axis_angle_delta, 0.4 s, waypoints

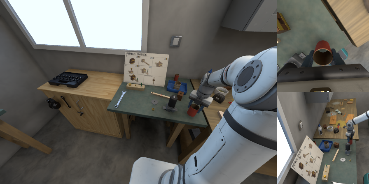R 468 -122 70, -1 0 -100, -58 -82 1, 53. Camera 7 167 558, 74 15 -65, 20 -98 0

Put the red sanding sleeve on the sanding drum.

position: 0.2 1.0 10.8; gripper: 5.1
